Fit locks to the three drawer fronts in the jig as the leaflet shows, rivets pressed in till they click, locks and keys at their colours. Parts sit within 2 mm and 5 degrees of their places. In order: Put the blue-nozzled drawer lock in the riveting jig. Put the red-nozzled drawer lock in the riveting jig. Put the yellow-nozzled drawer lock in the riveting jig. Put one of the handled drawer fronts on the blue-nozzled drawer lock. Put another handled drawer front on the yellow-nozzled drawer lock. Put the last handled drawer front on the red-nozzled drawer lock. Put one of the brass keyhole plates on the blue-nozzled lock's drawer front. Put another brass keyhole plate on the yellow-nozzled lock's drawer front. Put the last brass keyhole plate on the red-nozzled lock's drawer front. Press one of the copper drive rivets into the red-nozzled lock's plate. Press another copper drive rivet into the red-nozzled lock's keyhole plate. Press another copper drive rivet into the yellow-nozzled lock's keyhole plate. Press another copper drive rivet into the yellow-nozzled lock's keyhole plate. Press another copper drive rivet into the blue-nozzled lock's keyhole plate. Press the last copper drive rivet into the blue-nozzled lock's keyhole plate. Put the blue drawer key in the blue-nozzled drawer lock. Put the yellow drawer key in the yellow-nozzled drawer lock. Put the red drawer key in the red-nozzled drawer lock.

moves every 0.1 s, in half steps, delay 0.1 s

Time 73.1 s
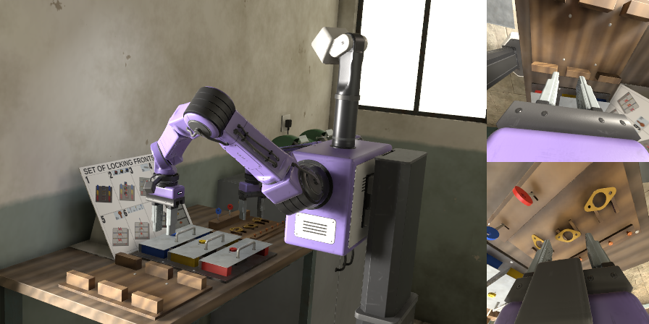C511 R513657795500600500584500554066e595586786 L450630653500600500415500552035e481538583

R501524498499500502500
R503534499
R500534500
R500530500
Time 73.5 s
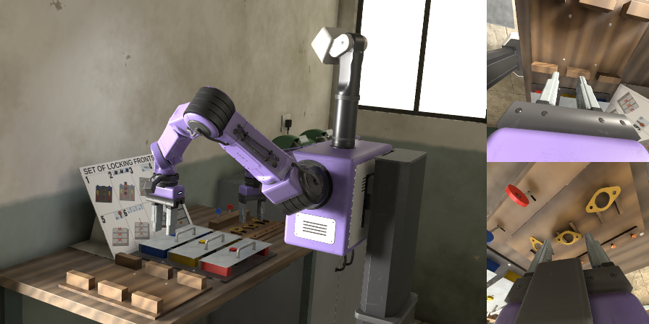C511 R513660794500600500584500554066e594586786 L450630653500600500415500552035e481538584

R500522500
hold
R500506500
hold
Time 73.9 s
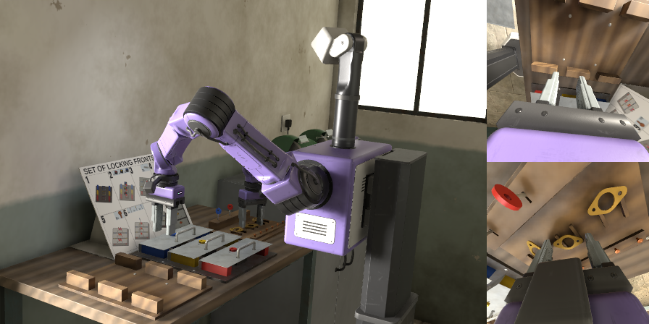C511 R513664794500600500584500554066e594587786 L450630653500600500415500552035e481538584

hold
hold
R501500498500502500460
R501500498500502500460
R500500500500500500460
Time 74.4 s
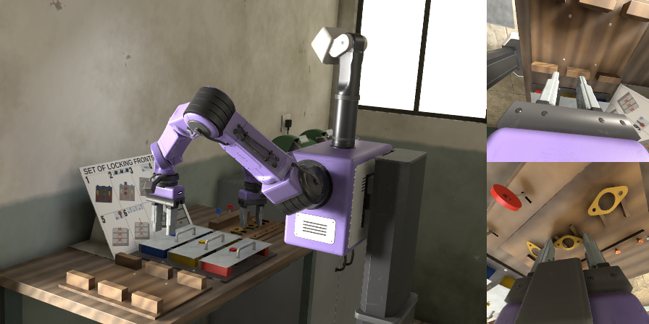C511 R513664794500600500584500554057e594588786 L450630653500600500415500552035e481538584

R500500500500500500490
R498496499500500500490
R493476492500498500490
R478454481500494500500
R448440452500488500500
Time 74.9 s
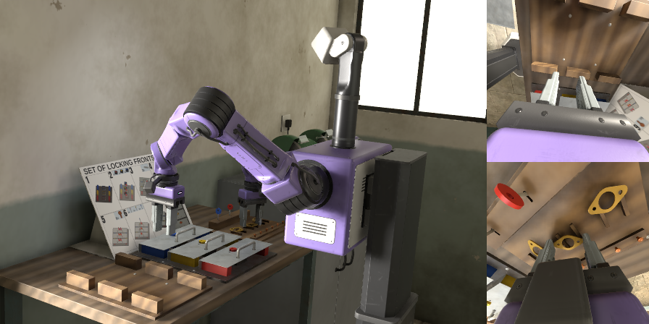C511 R512662794500600500584501554056e594587786 L450630653500600500415500552035e481538584

R415438423500482500500
R391448400500478500500
R381456388500476500500e382488482
R378462385500476500500e372492471
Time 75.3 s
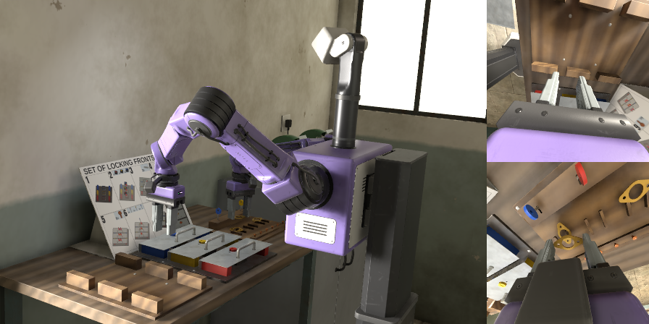C511 R499653782500600500578500562056e584584786 L450630653500600500415500552035e481538584

R376464384500476500500e373494460
R376466384499476502500
R376464384499476502500
R375464383501476503500e373490422
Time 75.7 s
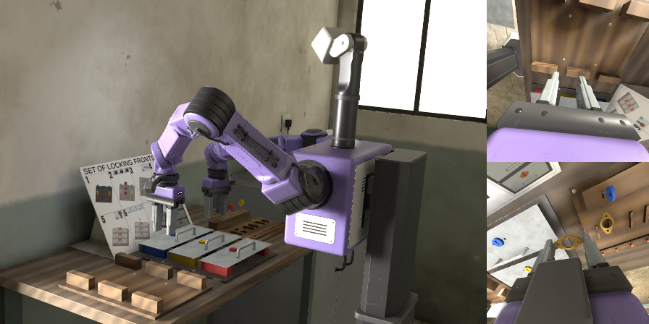C511 R478647763500600500569500573056e562582780 L450630653500600500415500552035e481538584

R376470384501478503500e379494410
R379492387501478503500e381512397
R386518395499478502500e393524387 Le498500499
R414548420499480502500e420534405
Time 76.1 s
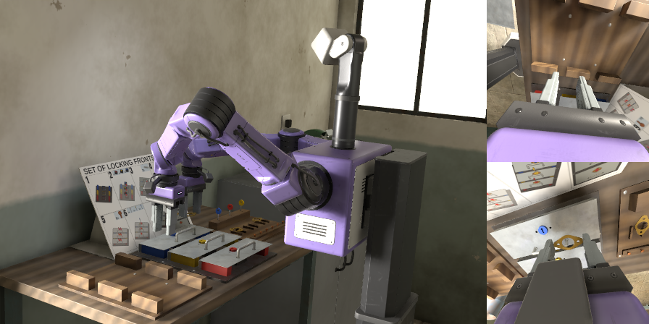C511 R458643744500600500559500581056e542581766 L450630653500600500415500552035e481539583

R447566449501484503500e450542433
R475560479501490503500
R492544494501494503500
R499530502
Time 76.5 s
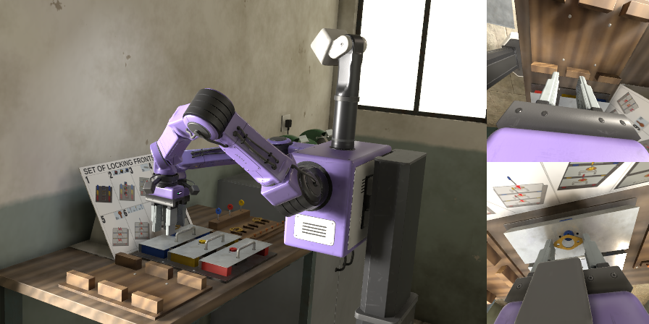C511 R449652735500600500552500586056e531587752 L450630653500600500415500552035e481539583

R499518502
R499510502
hold
R502502501
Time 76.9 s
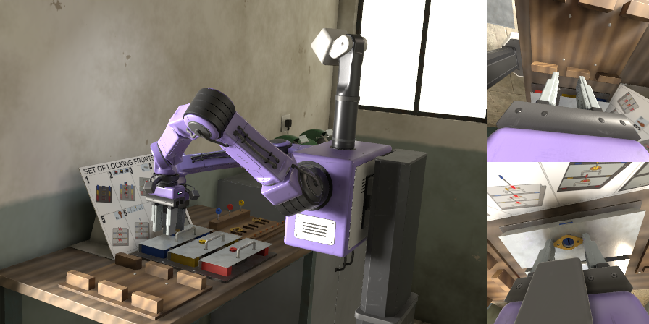C511 R449656735500600500551500586056e530589752 L450630653500600500415500552035e481539583

hold
hold
R500500500
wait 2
R500500500498500499500
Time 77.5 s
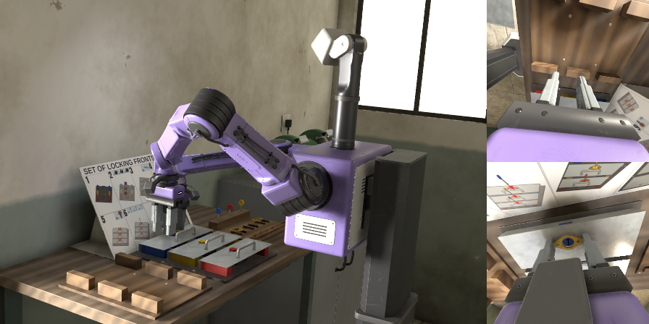C511 R449656735499600500551500586056e531589752 L450630653500600500415500552035e481539583

R499502502
R499504502
R500508500
R502510501
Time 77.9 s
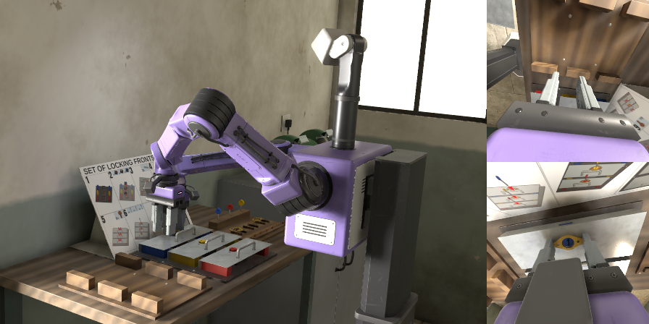C511 R449656736500600499551501586056e530589752 L450630653500600500415500552035e481539583

R502510501
R500508500
R500506500
hold
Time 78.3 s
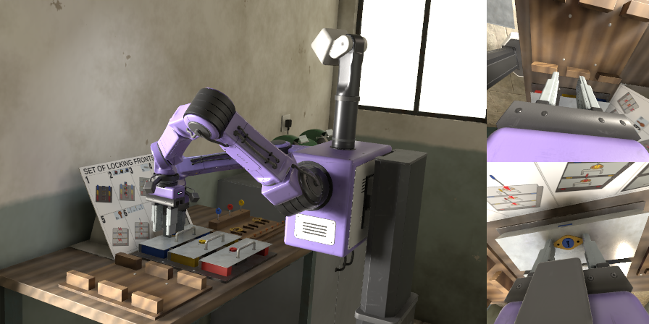C511 R449658736500600499551501586056e530590751 L450630653500600500415500552035e481539583

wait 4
R502502501
hold
hold
R502502501500502500511
hold
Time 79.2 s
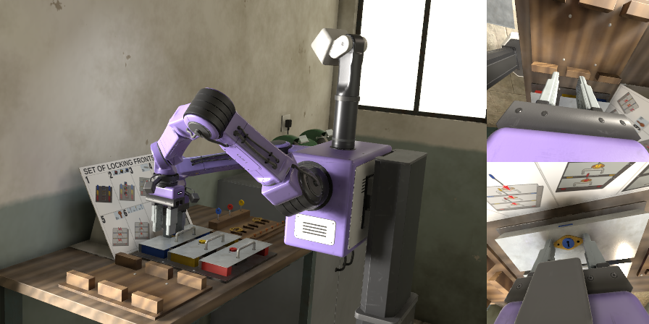C511 R449658735500600499551501586059e530590752 L450630653500600500415500552035e481539583

hold
hold
R502498501
R505478504
R511454514
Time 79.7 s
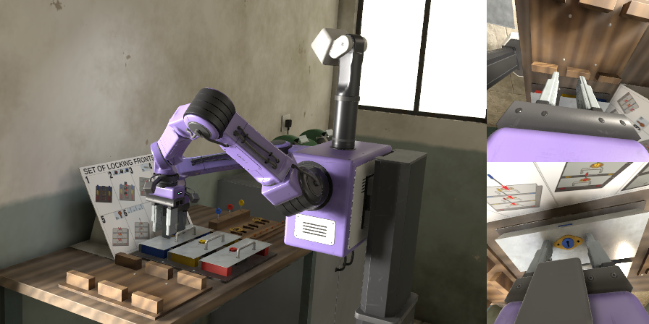C511 R449658736500600499551501586067e530590752 L450630653500600500415500552035e481539583

R537438543e537466556
R565438576e565466585
R589454601500502500500e589478601
R601472616e603484599
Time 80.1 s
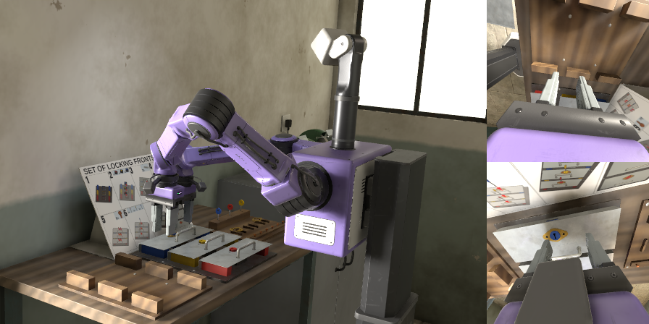C511 R455649743499600500552501586067e536585759 L450630653500600500415500552035e481539583

R608488622e607492590
R608494624499502497500e611498579
R608494622e611496565
R609496622e615500556
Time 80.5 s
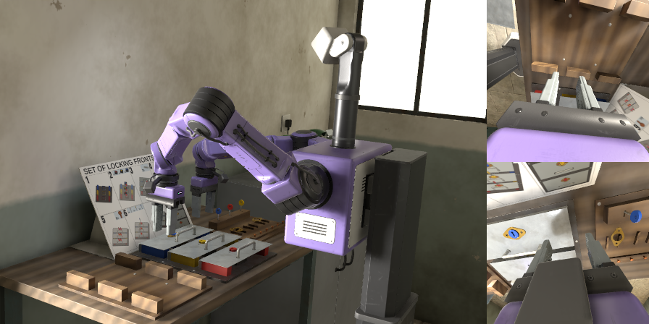C511 R472646763499600499553501585067e553583775 L450630653500600500415500552035e480538583

R608496624501502498500e611500546
R608496624e607502537
R608496624501502498500e607502528
R608496624501502498500e601504521
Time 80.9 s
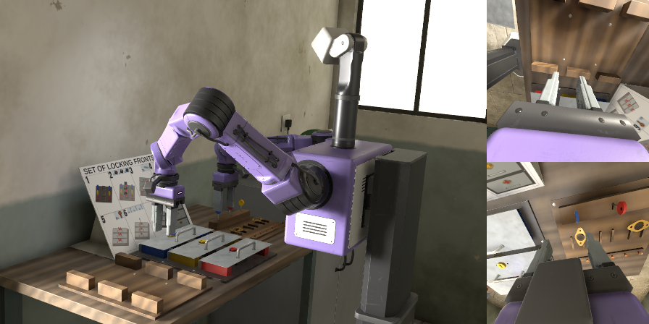C511 R490646783499600500553501585067e572583783 L450630653500600500415500552035e481539583

R608498624
R608502622501504498500
R603520617
R595542606
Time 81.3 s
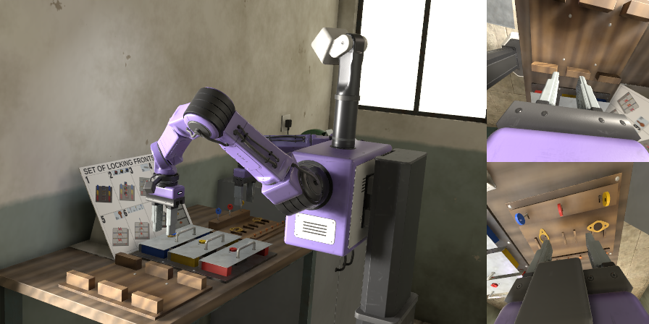C511 R508645803500600500554500584067e588584786 L450630653500600500415500552035e481539583

R569556578
R542560547
R516546521
R505530507
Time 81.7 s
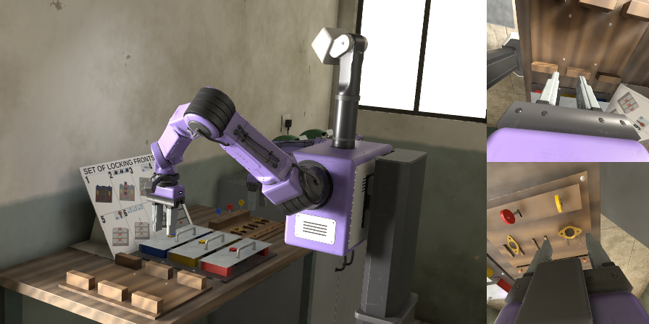C511 R518654816500600500555500584067e596585786 L450630653500600500415500552035e481539583

R502516501
hold
hold
hold
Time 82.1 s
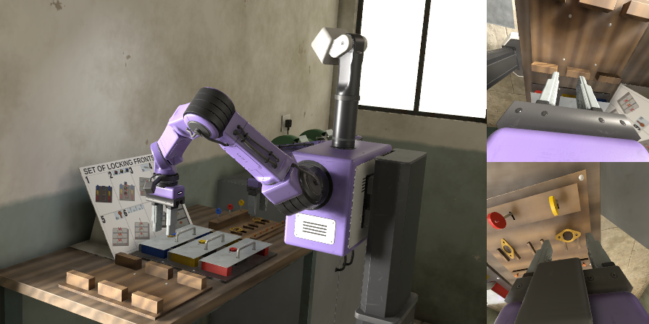C511 R519657816500600500555500583067e595586786 L450630653500600500415500552035e481539583

hold
R501510498500502500500e501512498
R502522496499504502500e503514499
R504532497
R503534499
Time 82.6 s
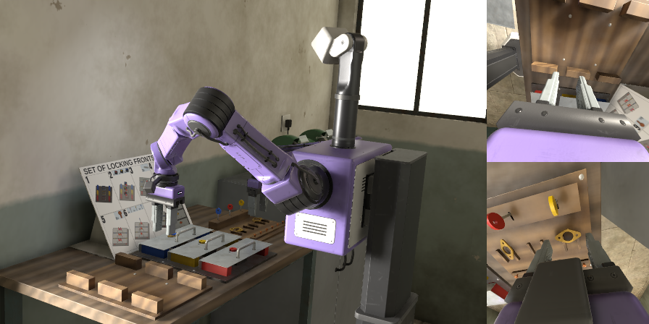C511 R519658816500600500556500583067e596587786 L450630653500600500415500552035e480538583

R500528500
R500522500
R498512499
hold
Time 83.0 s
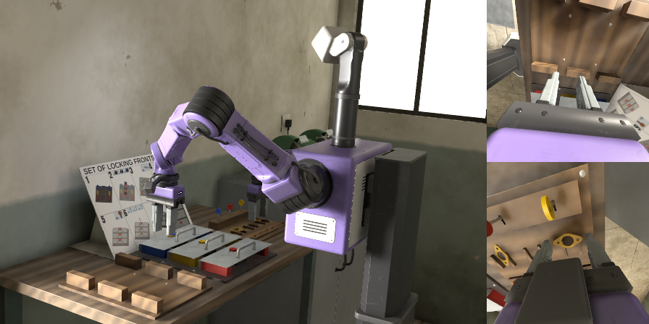C511 R519663816500600500557501582067e595589786 L450630653500600500415500552035e480538584

hold
R500502500
hold
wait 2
R501500498500500500460
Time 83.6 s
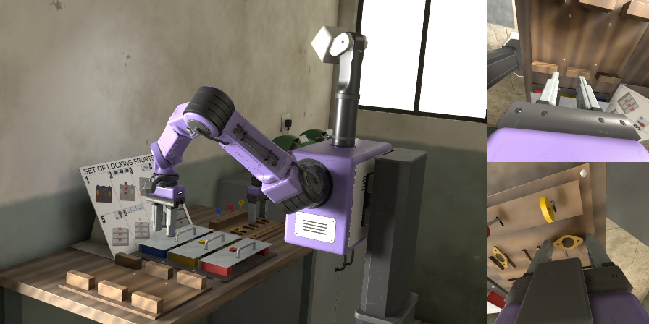C511 R519664816500600500556501583067e595589786 L450630653500600500415500552035e480538584

R501500498500500500460
R500498500500500500460
R500498500500500500490
R500496500500500500490
R498476495500500500490
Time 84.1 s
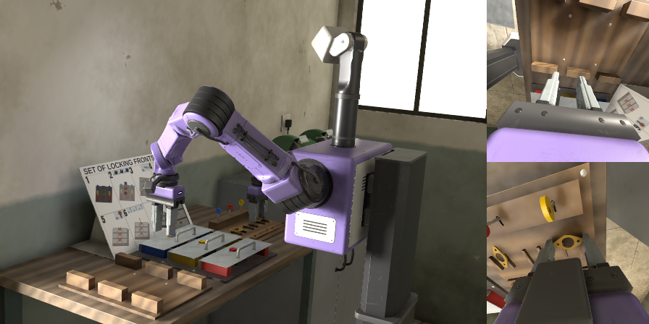C511 R519664816500600500556501583056e595589786 L450630653500600500415500552035e480538584

R493452483
R477436451
R459434415500498500500
R444446386
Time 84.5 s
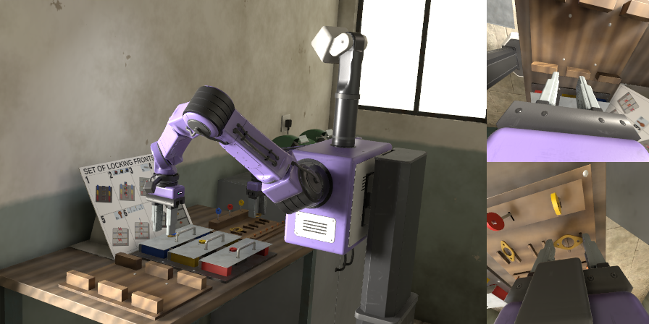C511 R518658813499600500557501582056e596587786 L450630653500600500415500552035e480538584

R435462368e462492501
R434476361498498499500e451496500
R432482357498496499500e441498498
R433482360e431494495
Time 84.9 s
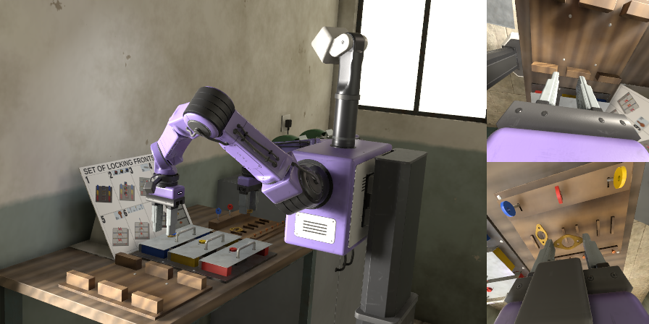C511 R508651793499600500556500583056e591585786 L450630653500600500415500552035e480538583

R432484357e421492493
R433484358500498500500e416490486
R432484357e408488479
R433484358e404486473
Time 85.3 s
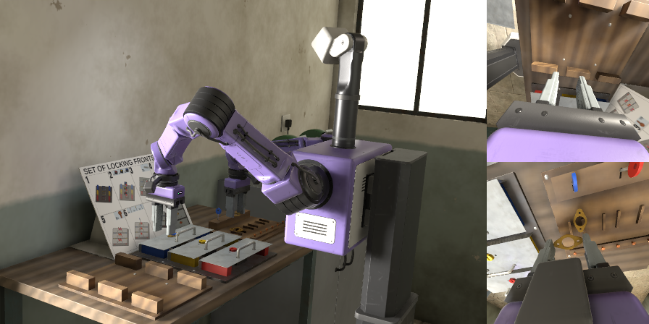C511 R497648770500600500554500584056e579584785 L450630653500600500415500552035e480538583

R432484357499498502500e400484464
R433484358e397486456 Le500500500
R433488360499496502500e393488445
R434500361e397496438 Le497496501
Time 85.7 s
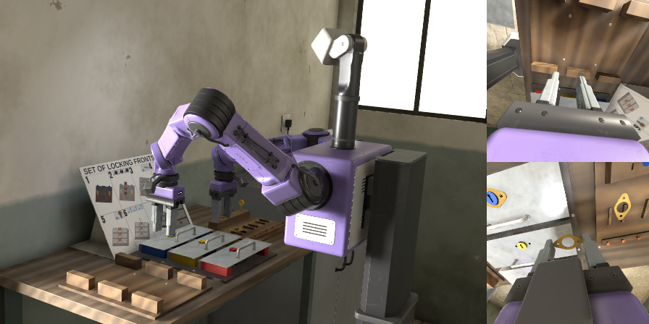C511 R485646747500600500554500584056e562581780 L450630653500600500415500552035e481539583

R437520369e401510434
R450538398497498501500
R466554432
R484550465
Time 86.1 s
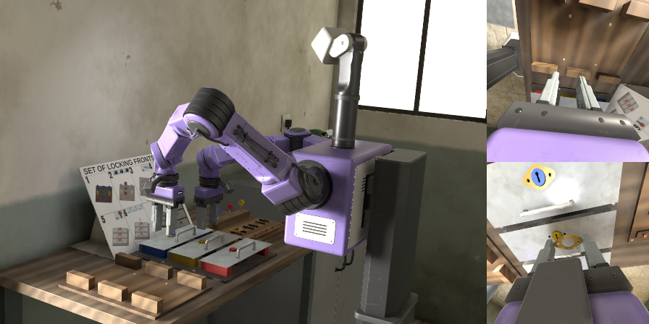C511 R475648725500600500552500585056e546582769 L450630653500600500415500552035e480539583

R495540487
R499526497
R500516500
hold
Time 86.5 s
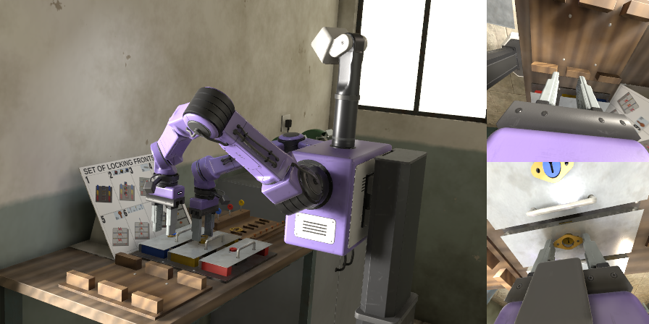C511 R473655721500600499552501585056e542585767 L450630653500600500415500552035e480539583

R500504500
hold
hold
hold
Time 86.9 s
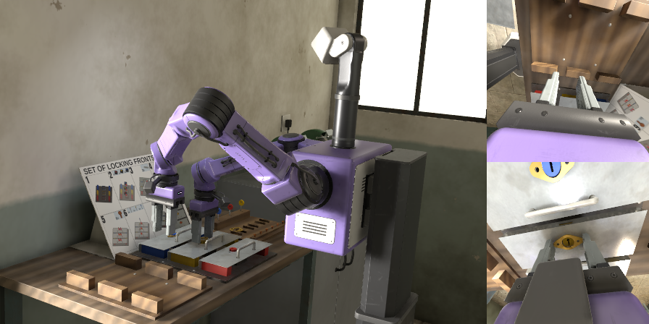C511 R473656721500600499552501585056e542586766 L450630653500600500415500552035e480539583

R502502501502498501500
R504502500
R504506500
R503506499
R500510500
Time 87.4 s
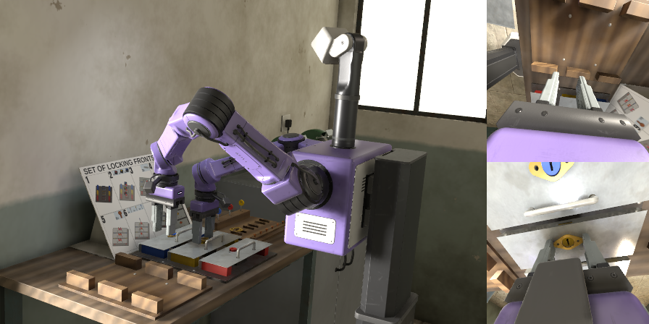C511 R473656721499600500551501586056e542586767 L450630653500600500415500552035e480539583

R500510500
R500508500
hold
hold
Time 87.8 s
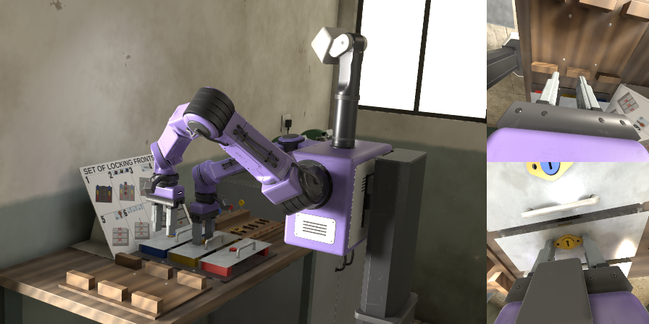C511 R473658721499600500551501586056e542586767 L450630653500600500415500552035e480539583

R500502500500500500510
R500502500500500500508
hold
hold
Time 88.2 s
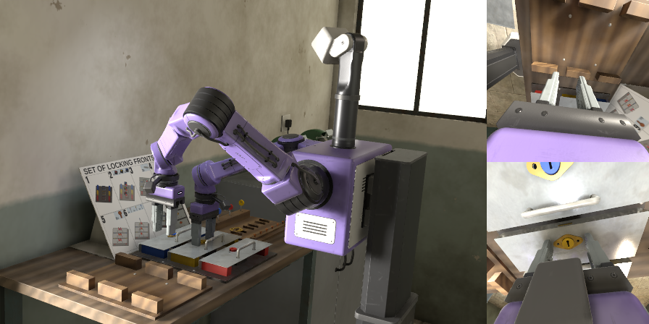C511 R473658721499600500551500586064e542586766 L450630653500600500415500552035e480539583

R500498500e500508500
R503474504498490499500e505498504
R505446512497478501500e514484516
R520422545497454501500e541478535
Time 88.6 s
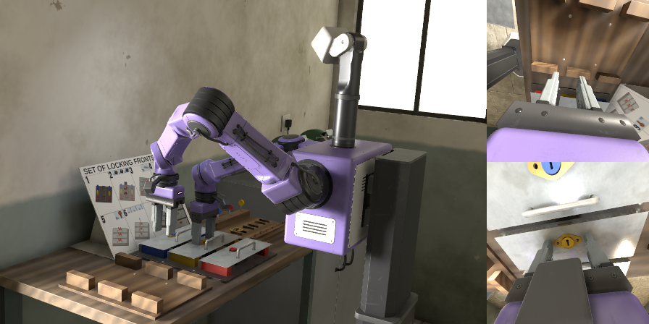C511 R474656721500600500549500587064e542587767 L450630653500600500415500552035e480538583

R535416584495434502500
R550434620493418501500
R561460643493412501500e605506567
R567482655492410498500e608522557 Le501504498
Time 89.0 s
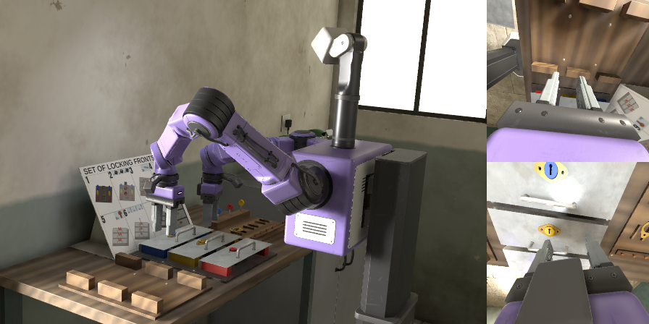C511 R479644735499600496514504599064e552583774 L450630653500600500415500552035e480539583

R569490660492410498500e601528545
R570496661493410496500e594520535
R571504659495410497500e579518525
R567534651495410496500e565524516
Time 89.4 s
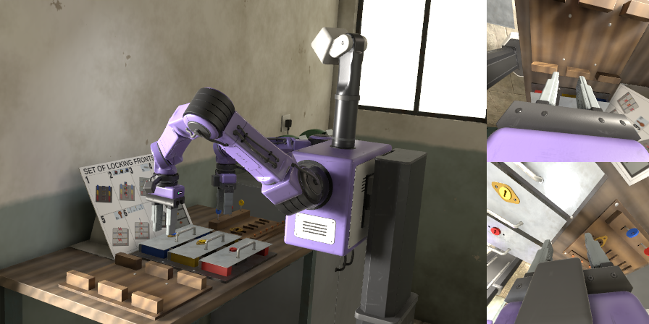C511 R490642760502600492464508593064e569587782 L450630653500600500415500552035e480539583

R558562633495412496500e543538508
R541578594496426494500
R526576553498444495500
R513558524499466497500
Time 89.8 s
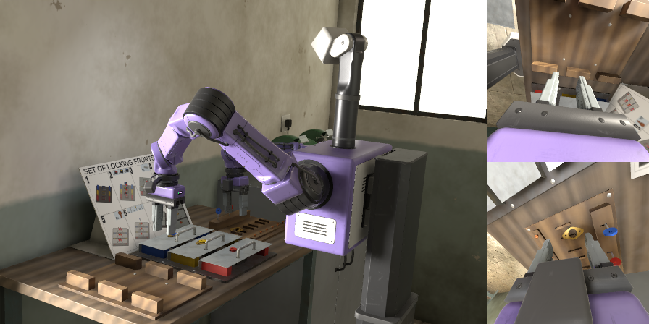C511 R499651780509599491426512566064e578592784 L450630653500600500415500552035e480539583

R505536507
R501518503
hold
R500504500
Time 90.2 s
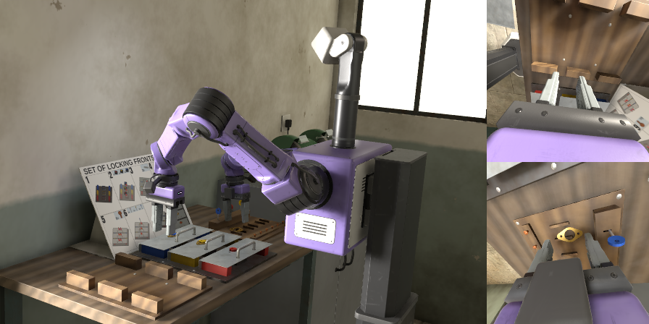C511 R500657782510599492420513558064e578595784 L450630653500600500415500552035e480539583

hold
hold
hold
R501512498502500501500
R501524498
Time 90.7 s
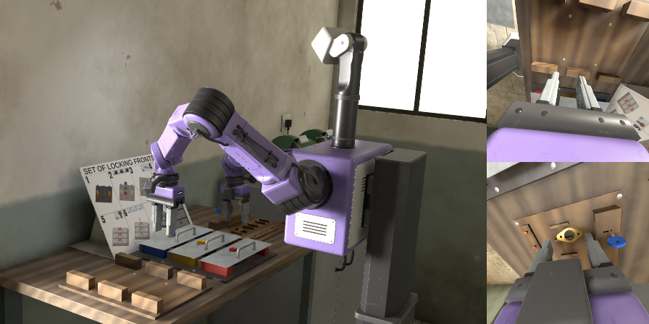C511 R500658782510599492420513558064e578595784 L450630653500600500415500552035e480539583

R501534498
R500534500
R500528500
R500522500
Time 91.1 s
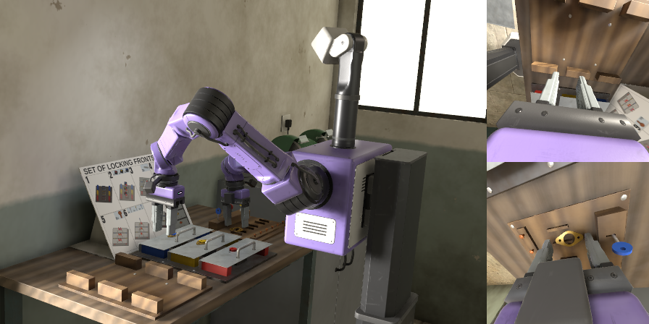C511 R500662782510599493420512558064e577596784 L450630653500600500415500552035e480539583

R500514500
hold
hold
hold
